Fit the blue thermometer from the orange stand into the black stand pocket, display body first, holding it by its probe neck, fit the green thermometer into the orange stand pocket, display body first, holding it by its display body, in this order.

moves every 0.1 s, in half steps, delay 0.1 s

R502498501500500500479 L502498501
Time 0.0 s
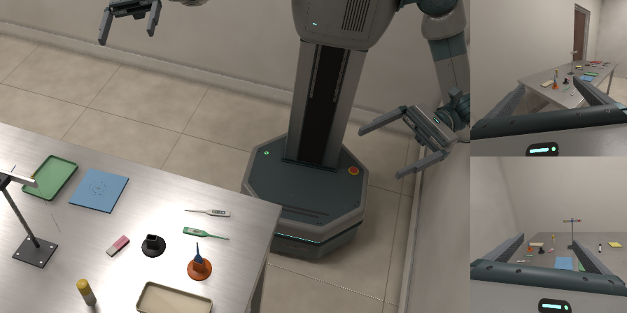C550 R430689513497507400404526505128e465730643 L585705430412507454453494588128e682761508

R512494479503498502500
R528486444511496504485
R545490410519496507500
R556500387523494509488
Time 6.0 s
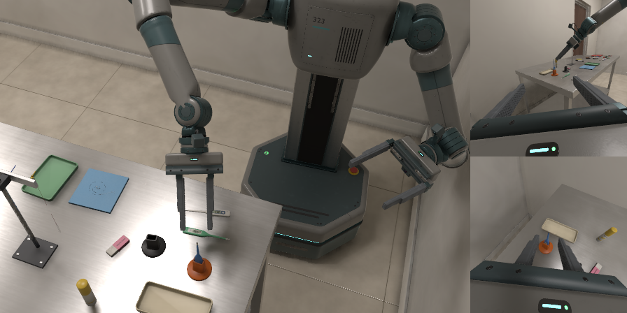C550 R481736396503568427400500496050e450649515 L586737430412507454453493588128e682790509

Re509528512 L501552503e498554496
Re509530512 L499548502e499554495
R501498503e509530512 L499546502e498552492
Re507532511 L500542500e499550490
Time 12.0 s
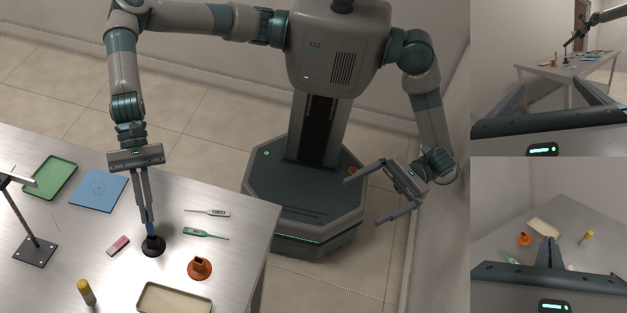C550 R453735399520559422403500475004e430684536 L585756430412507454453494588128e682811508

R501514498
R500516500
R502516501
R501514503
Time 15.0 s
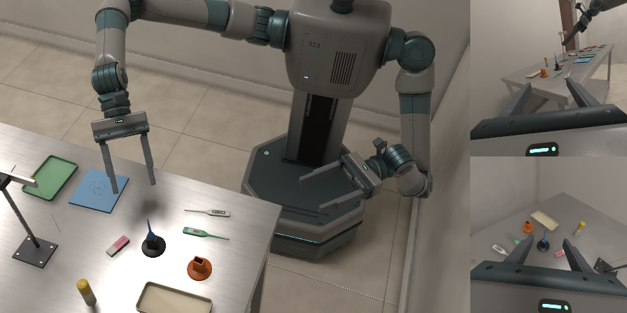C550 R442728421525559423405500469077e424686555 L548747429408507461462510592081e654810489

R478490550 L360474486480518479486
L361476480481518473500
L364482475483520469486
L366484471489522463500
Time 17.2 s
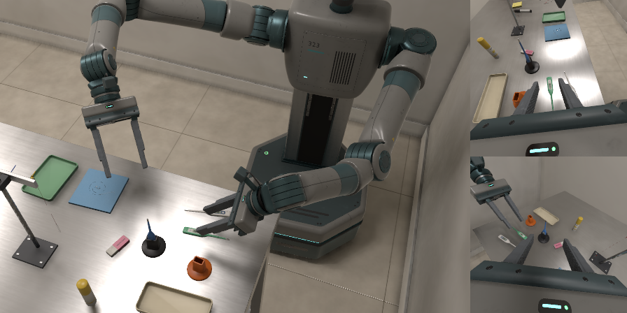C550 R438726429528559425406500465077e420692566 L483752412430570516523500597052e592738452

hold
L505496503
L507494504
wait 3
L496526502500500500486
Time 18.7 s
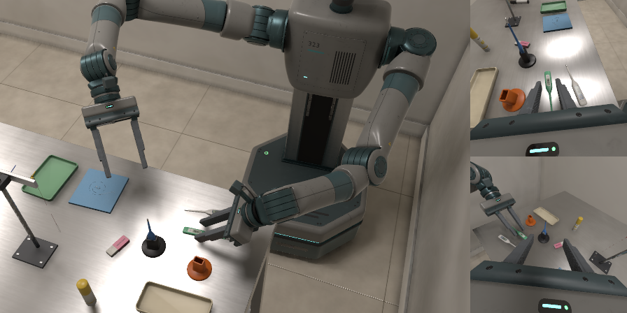C550 R438726429528559425406500465077e420692566 L481766413430570516523500597037e591745453

L503500502500500500463
hold
L503498502
hold
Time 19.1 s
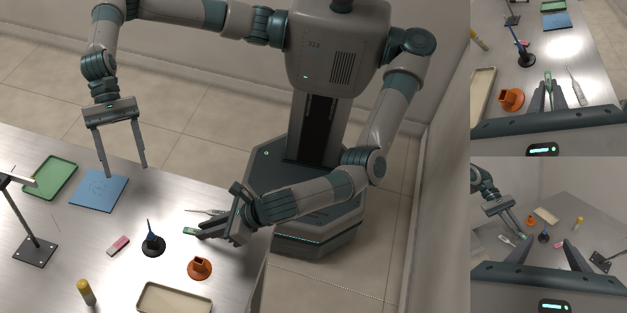C550 R438726429528559425406500465077e420692566 L481767413430570516523500597018e591746454

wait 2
L503480502
L502462501497502501500
L503446499487506499500e483466497
L502440497475512495500
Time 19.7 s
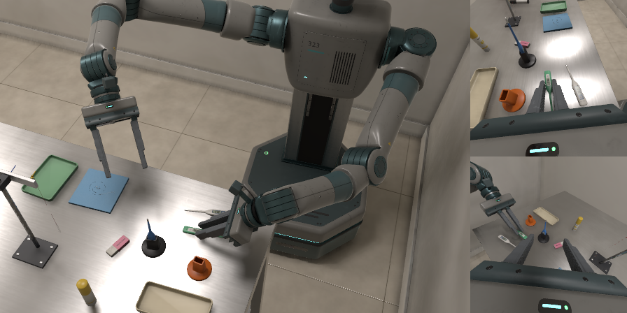C550 R438726429528559425406500465077e420692566 L481765413430570516523500597018e591744453

L504444493463518492500
L503452490458520489500
L505462487455520490500
L505466487456522488500
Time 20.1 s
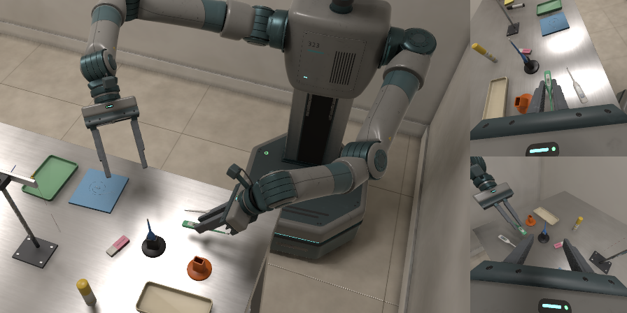C550 R438726429528559425406500465077e420692566 L481756412434574510531516594018e589738453

L506470485456522488500
L505472484455522486500
L505476484455520486500
L505476484455520486500
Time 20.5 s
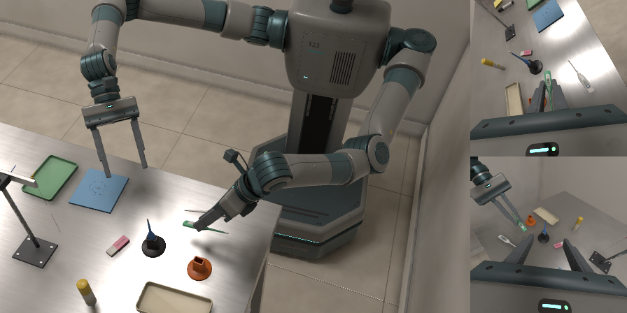C550 R438726429528559425406500465077e420692566 L481751409440580498544536582018e589731452

L505476484456520484500
L506478482457520482500
L506478482455520481500
L506480482456520479500
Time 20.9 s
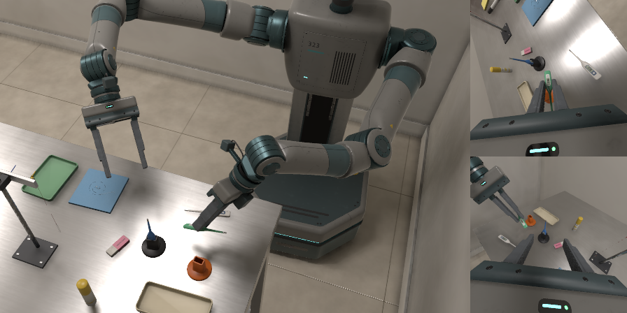C550 R438726429528559425406500465077e420692566 L482748406446583484557550566018e588726452

L506480482456520479500
L506482482459520479500
L506482482460522477500
L506482482460522477500
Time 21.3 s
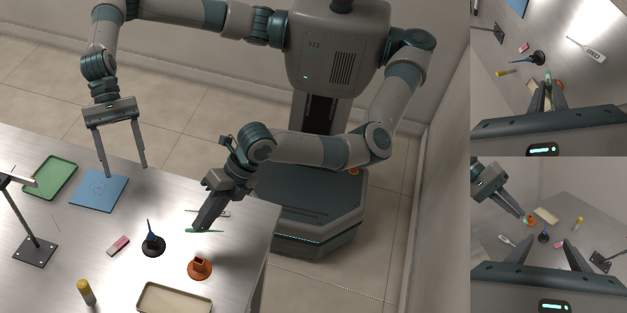C550 R438726429528559425406500465077e420692566 L482745403453583469569556545018e588722452

L504484481459522474500e485478510
L505484480459522474500e481484510
L504486481463522472500
L505486480463522472500
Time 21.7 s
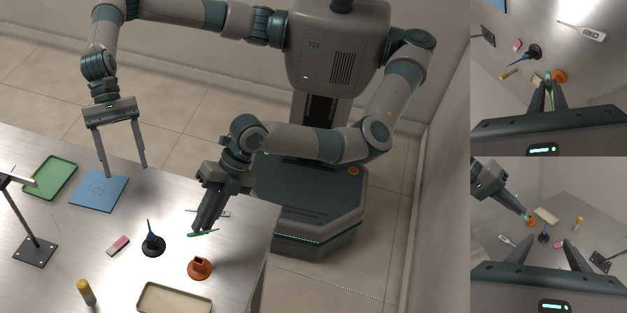C550 R438726429528559425406500465077e420692566 L482743399460580456582553523018e586718453

L507486481466524471500
L505488480466524471500
L504490481469526470500
L504492481470528469500
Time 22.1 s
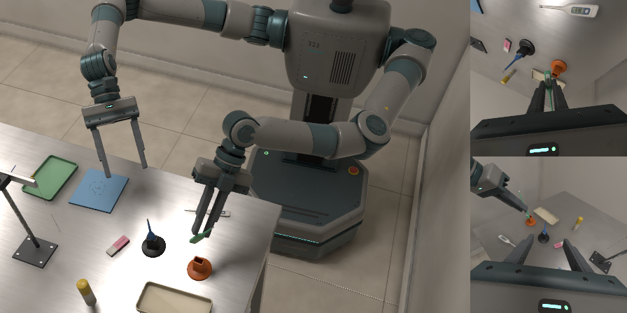C550 R438726429528559425406500465077e420692566 L483741396466577445591541502018e585714454

L504494481472530468500
L503498483475530467500
L501502482478532466500
L501504482481532468500
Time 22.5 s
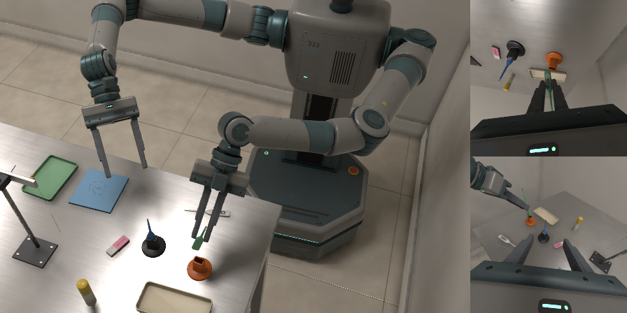C550 R438726429528559425406500465077e420692566 L483741392470573438596523481018e583712455

L502508485486530473500
L504510489490524478500
L503510495493516484500
L504506498496510491500
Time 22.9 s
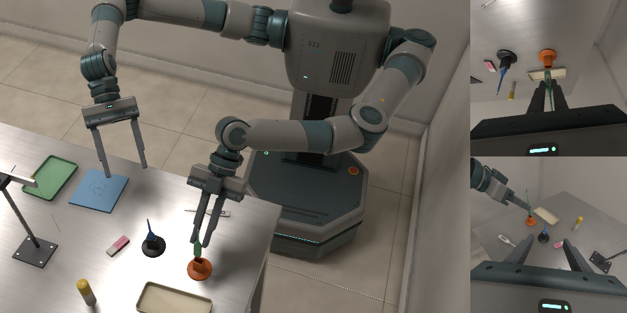C550 R438726429528559425406500465077e420692566 L483742389472572437593504463018e583710455

hold
hold
hold
hold
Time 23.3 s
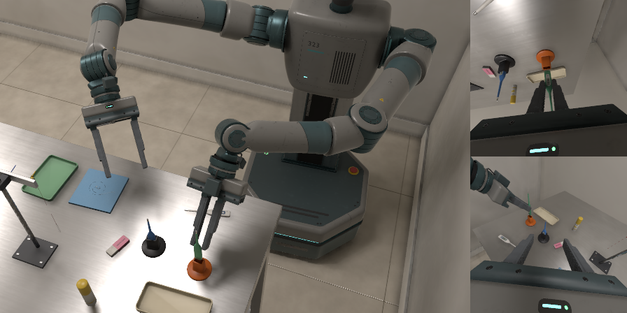C550 R438726429528559425406500465077e420692566 L483743389472572437591500459018e582710455

L502504501
L502512501498498499500
L501518503
L502518504
L502518504
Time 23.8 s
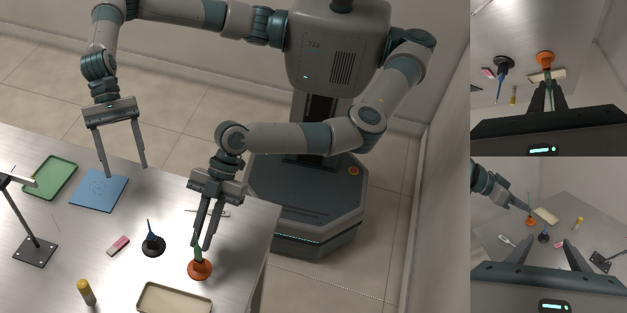C550 R438726429528559425406500465077e420692566 L482745389473572436592499460018e582711456

L503516502
hold
hold
L503500502
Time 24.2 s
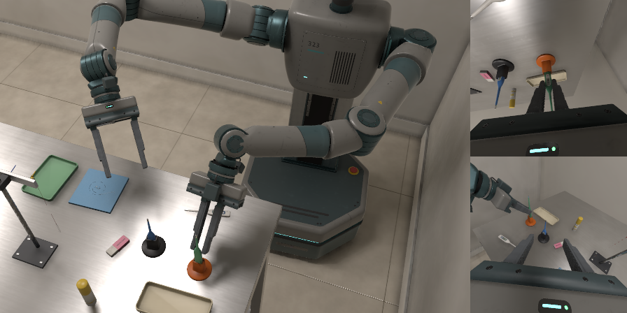C550 R438726429528559425406500465077e420692566 L482748389473572436592499460018e582713455

hold
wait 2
L503512502
L503526502
L503534502
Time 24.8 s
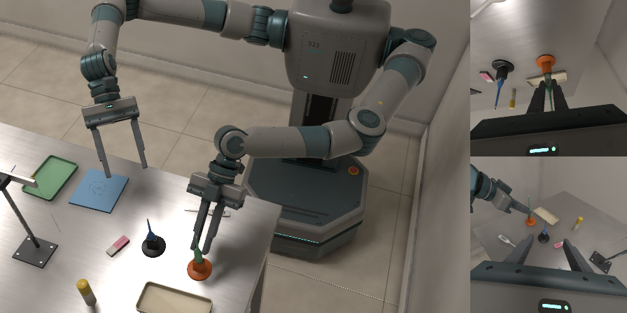C550 R438726429528559425406500465077e420692566 L482749389473572436592499460018e582713455

L502532501
L502526501e494526499
L502520501500500500521
hold
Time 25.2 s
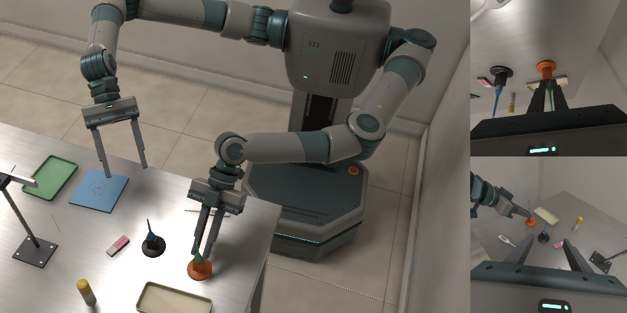C550 R438726429528559425406500465077e420691566 L483755389473572436592499460018e583717455

L503506502
hold
hold
hold
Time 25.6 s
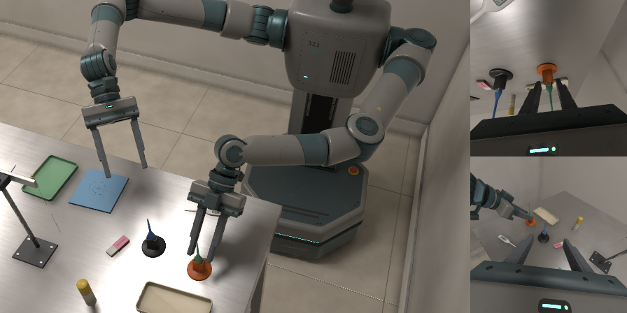C550 R438726429528559425406500465077e420691566 L482757389473572436592499460039e583718455

L507476511499500502511
L510454522499500502519
L517424535
L521404547500500500532
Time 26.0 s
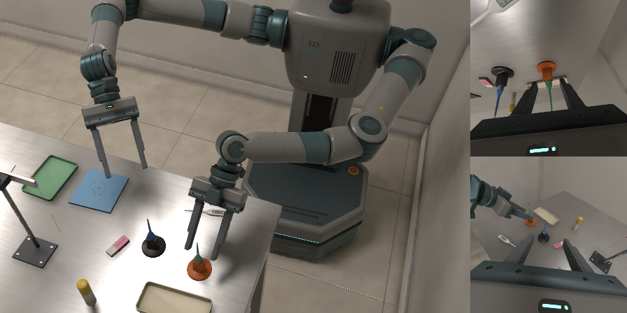C550 R438727429528559425406500465077e420691566 L483752391473571436592499460058e584717454

L526386554
L528378560e512438500
L525388556
L521408547
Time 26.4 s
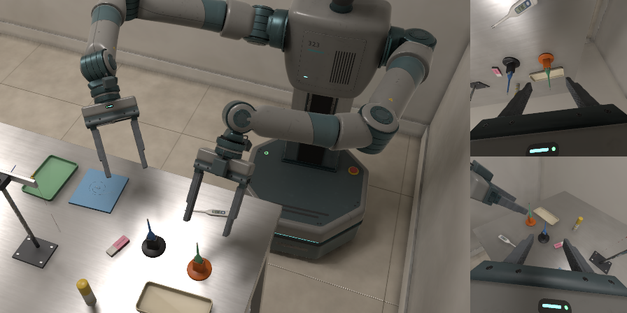C550 R438726429528559425406500465077e420691566 L487735399472571435592499460090e588708452

L515438530
L511462518
hold
L504492505
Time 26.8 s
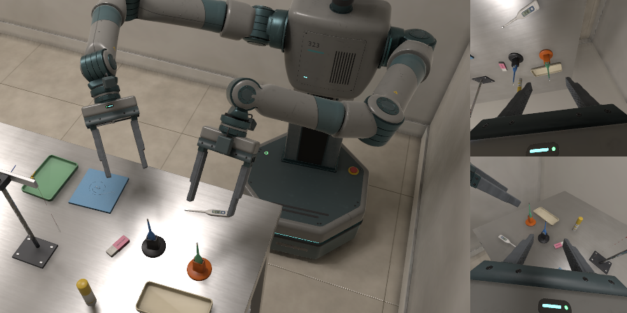C550 R438726429528559425406500465077e420692565 L489725404473571436592499460090e589701453

hold
hold
hold
hold
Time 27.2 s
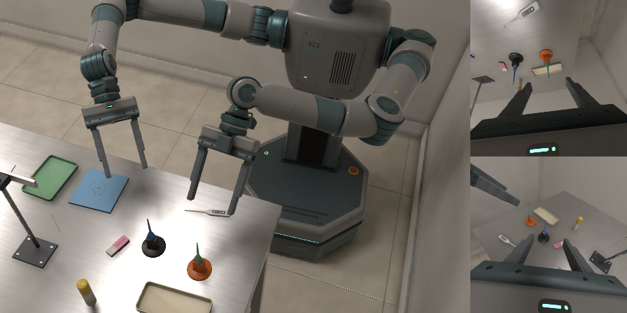C550 R438726429528559425406500465077e420692565 L489724404473572436592499460090e589701453

hold
hold
hold
hold
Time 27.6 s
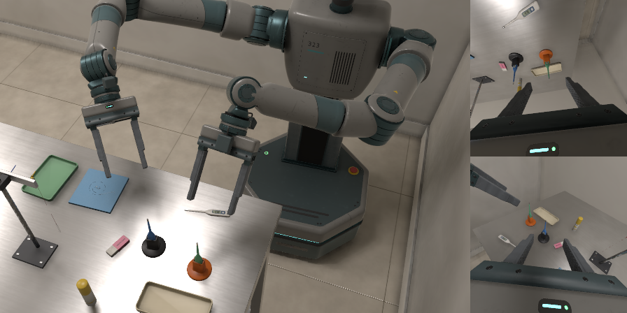C550 R438726429528559425406500465077e420692565 L489725404473572436592499460090e589701453

done
